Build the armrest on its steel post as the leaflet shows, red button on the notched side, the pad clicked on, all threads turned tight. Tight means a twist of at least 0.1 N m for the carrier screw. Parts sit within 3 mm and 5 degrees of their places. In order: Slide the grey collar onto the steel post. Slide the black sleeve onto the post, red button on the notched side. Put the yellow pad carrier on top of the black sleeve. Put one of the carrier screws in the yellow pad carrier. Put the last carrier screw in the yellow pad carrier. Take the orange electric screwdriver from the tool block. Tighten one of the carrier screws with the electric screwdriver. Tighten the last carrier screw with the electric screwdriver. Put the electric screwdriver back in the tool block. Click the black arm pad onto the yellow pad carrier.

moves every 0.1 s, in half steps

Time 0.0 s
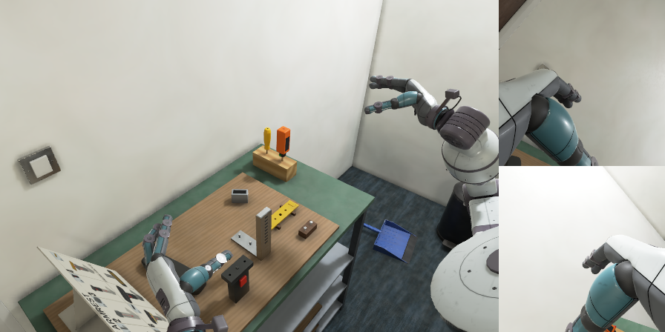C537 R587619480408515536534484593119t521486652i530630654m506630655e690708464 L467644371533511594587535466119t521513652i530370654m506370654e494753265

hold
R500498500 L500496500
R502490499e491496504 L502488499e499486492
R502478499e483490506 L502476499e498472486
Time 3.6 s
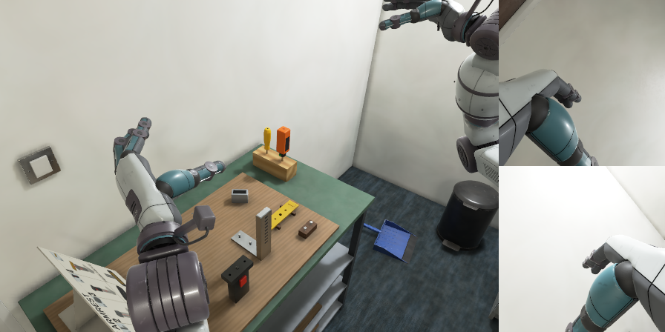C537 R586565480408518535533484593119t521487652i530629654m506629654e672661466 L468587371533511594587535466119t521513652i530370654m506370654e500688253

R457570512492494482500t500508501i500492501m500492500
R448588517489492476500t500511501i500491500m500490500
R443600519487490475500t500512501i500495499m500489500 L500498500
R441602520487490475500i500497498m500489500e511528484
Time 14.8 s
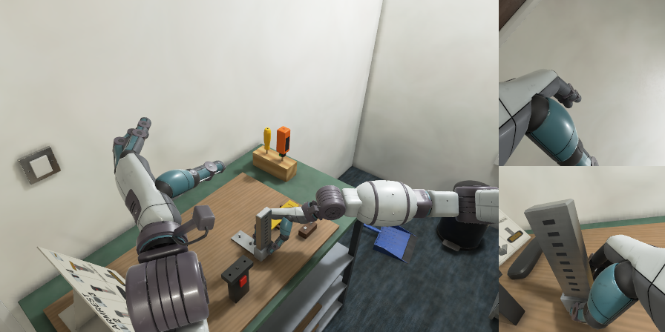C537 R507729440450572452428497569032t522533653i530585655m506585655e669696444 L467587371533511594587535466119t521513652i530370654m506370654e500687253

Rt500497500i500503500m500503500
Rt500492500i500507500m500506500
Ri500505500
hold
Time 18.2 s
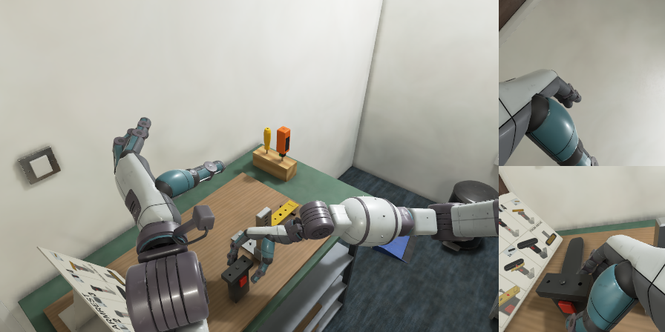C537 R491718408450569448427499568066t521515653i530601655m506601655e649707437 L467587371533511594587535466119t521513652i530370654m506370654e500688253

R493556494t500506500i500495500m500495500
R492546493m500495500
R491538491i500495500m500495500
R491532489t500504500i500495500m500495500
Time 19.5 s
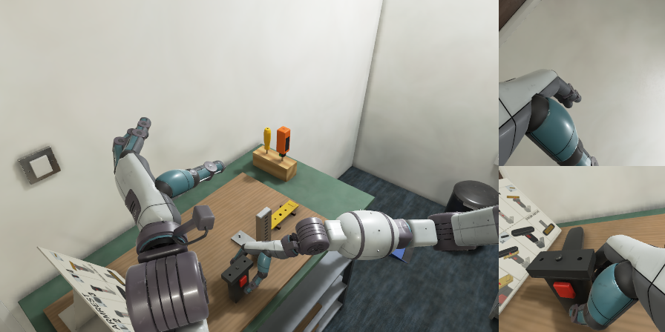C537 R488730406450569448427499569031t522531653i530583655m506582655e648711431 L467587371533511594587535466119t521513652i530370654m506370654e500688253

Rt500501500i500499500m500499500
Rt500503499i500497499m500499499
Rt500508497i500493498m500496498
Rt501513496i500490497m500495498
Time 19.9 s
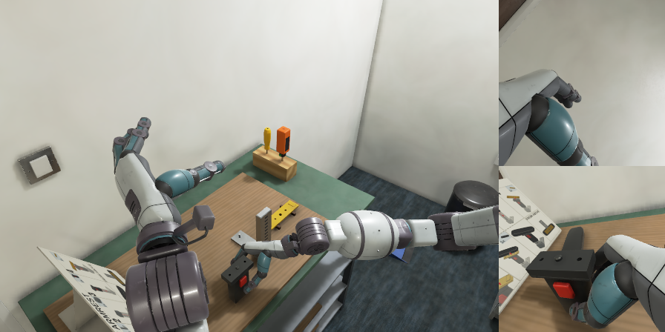C537 R488730406450569448427499569027t522533653i530580655m506580655e648711431 L467587371533511594587535466119t521513652i530370654m506370654e500688253

Ri500492498
Rt501513497i499491498m500494498
hold
hold
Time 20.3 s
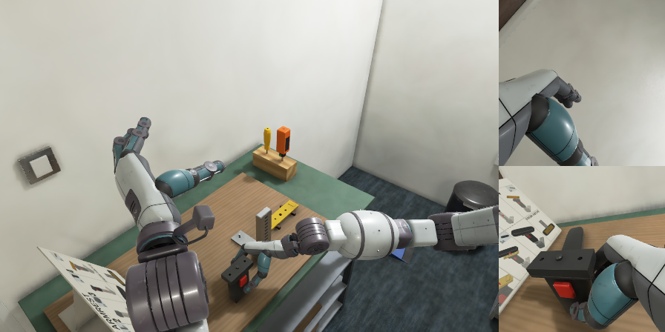C537 R488730406450569448427499569025t522534653i529579654m505579654e648711431 L467587371533511594587535466119t521513652i530370654m506370654e500687253

R498474501
R500446500
R508414499e491478528
R520400495e496472535
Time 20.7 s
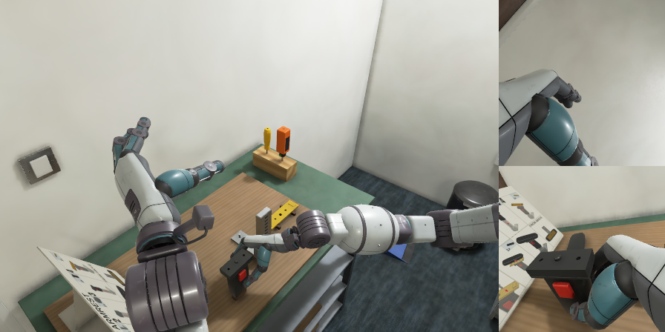C537 R489720406450569448427499569025t521534653i529579655m505579654e647709434 L467587371533511594587535466119t521513652i530370654m506370654e500688253

R533388490e500470535
R543384488e505468535
R547386497e509460540
R548390514e512452547
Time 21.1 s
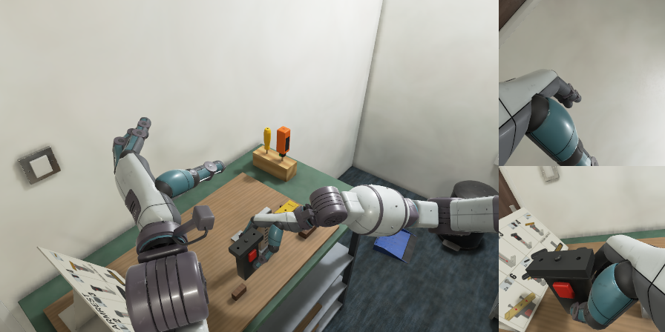C537 R497696404450569448428499569025t521534653i529579655m505579654e648703441 L467587371533511594587535466119t521513652i530370654m506370654e500688253

R543402547e524440555
R537420578e537432558
R529438603e546428554
R523458615e549430546
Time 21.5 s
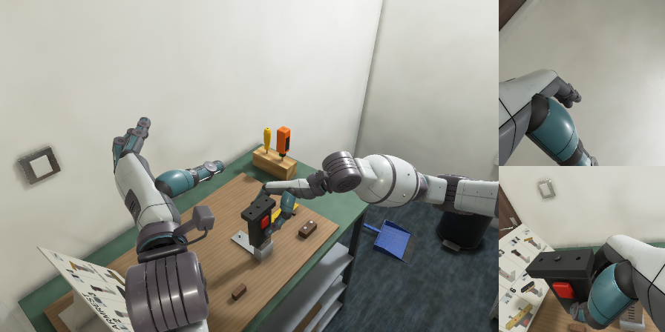C537 R505679418450569448427499569025t521533653i529579655m505579654e655689452 L467587371533511594587535466119t521513652i530370654m506370654e500688253

R516470615e546438539
R515478607e540448530
R511498578e531468515
R505514546e521488504
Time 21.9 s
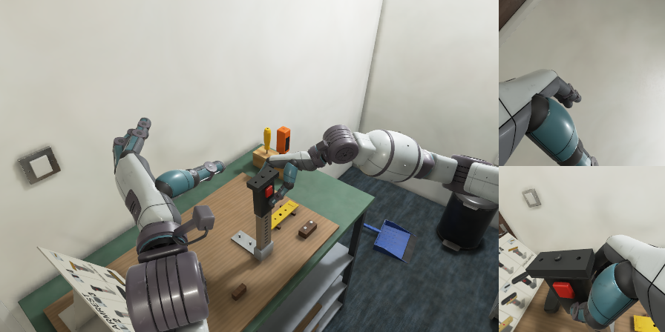C537 R509674439450569448427499568025t521533653i529579655m505579654e663678458 L467587371533511594587535466119t521513652i530370654m506370654e500688253

R502516519
hold
hold
hold
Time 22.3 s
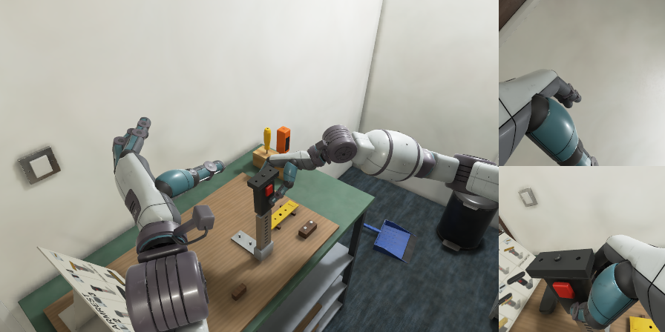C537 R509676442450569448427499568025t521533653i529579655m505579654e664678458 L467587371533511594587535466119t521513652i530370654m506370654e500687253

R499512498499500503500
R499522498498500505500
R499528498
R499528498499500503500
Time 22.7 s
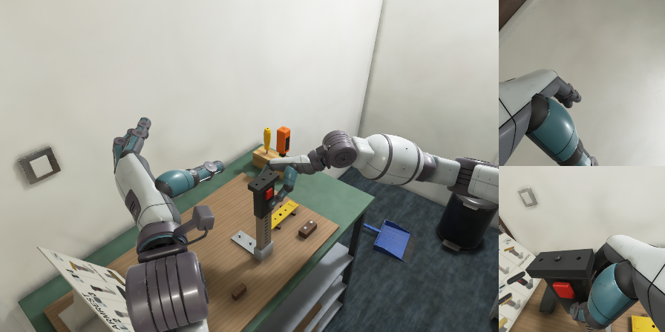C537 R508680441449568447427498568025t521534653i529579655m505579654e666680457 L467587371533511594587535466119t521513652i530370654m506370654e500688253

R500536500
R500550500
R500568500
R500582500
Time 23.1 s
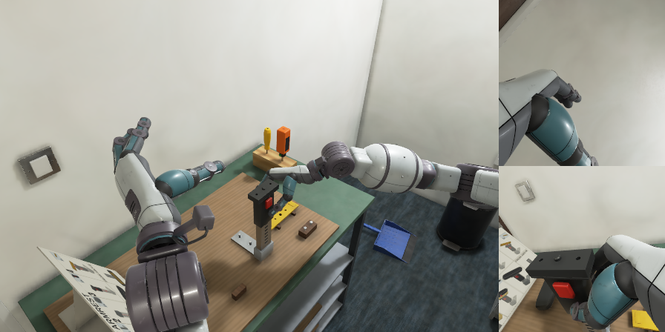C537 R508690441448567447427498568025t521533653i529579655m505579654e668684454 L467587371533511594587535466119t521513652i530370654m506370654e500687253

R500582500
R500568500
R500546500
R500530500
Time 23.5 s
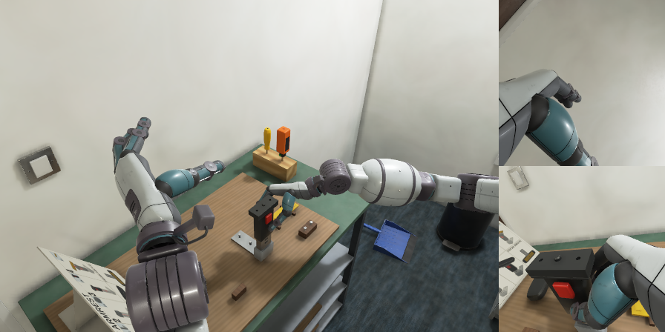C537 R508704442448567447427498568025t521533653i529579655m505579654e670689450 L467587371533511594587535466119t521513652i530370654m506370654e500687253

R500514500
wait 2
Rt500510498i500493498m501497499
Rt500503500i500498500m500499500
Rt500499500i500501500m500501500
hold
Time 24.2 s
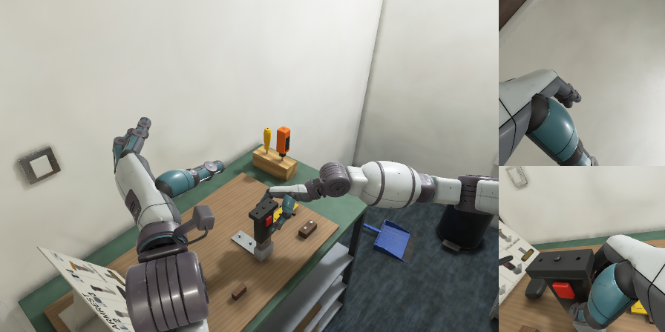C537 R508707442448567447427498568026t521532653i529579655m506579654e670690449 L467587371533511594587535466119t521513652i530370654m506370654e500688253

Ri500501500m500501500
Rt500499500i500501500m500501500
Rt500497500i500503500m500503500
Rt500493500i500508500m500508500
Rt500494500
Rt500498500
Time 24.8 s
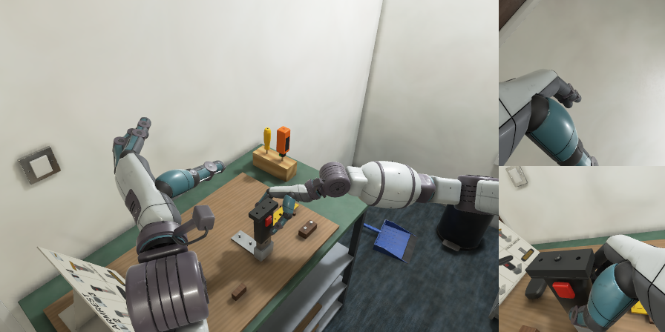C537 R508707442448567447427498568038t521527653i529586655m505586654e670690449 L467587371533511594587535466119t521513652i530370654m506370654e500688253

Rt500501500
hold
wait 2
R516488517t500497500i500503500m500503500
R533478535502500499500t500499500i500502500m500502500
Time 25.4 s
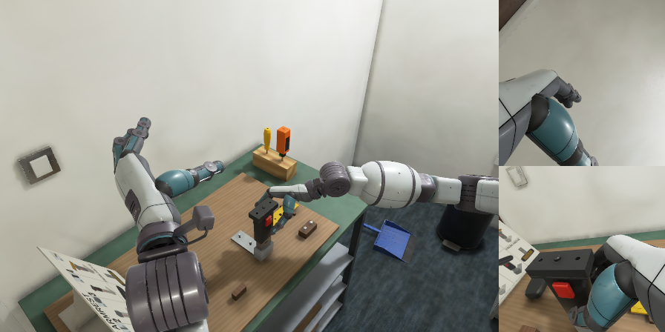C537 R509706443448567447427498568042t521527653i529589655m505589654e671689450 L467587371533511594587535466119t521513652i530370654m506370654e500688253

R545474557506500493500t500495500i500505500m500505500
R546486569513500485500t500493500i500507500m500507500
R533510575528500474500t500490500i500509500m500510500
R518536575540500462500t500490500i500509500m500510500
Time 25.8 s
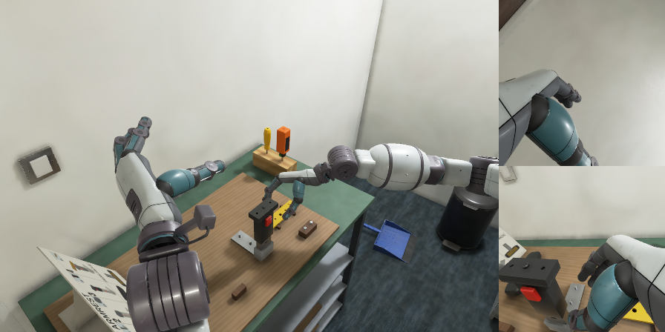C537 R518703454453575452427498568054t521521653i529595655m505595655e676676456 L468587371533511594587535466119t521513652i530370654m506370654e500688253

R509550575546500455500
R507552576548502455500
R509552568544502456500
R508548562541500460500
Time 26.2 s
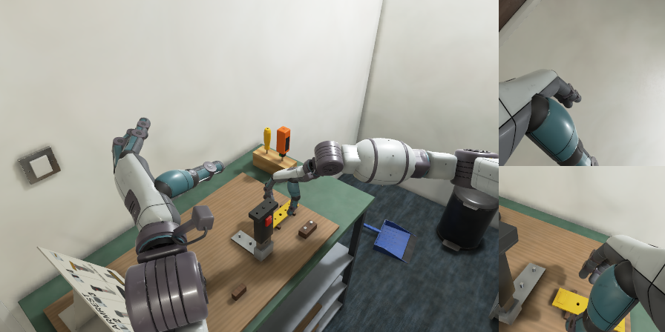C537 R522716473483597483427499568070t521513653i529603655m505604654e666674460 L467587371533511594587535466119t521513652i530370654m506370654e500688253

R506536548533500470500
R503524531523500479500
R502512514
R500504504505500496500
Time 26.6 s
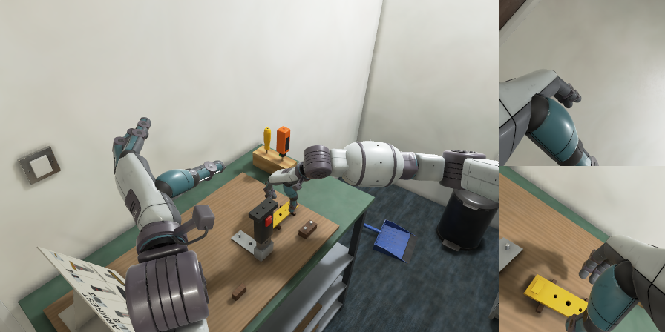C537 R523722481500600500427500568070t521513653i529603655m505604654e659675461 L467587371533511594587535466119t521513652i530370654m506370654e500688253

hold
hold
R499520498t500504500i500499500m501498500
R497540499t500507500i500496500m501495500e502508495
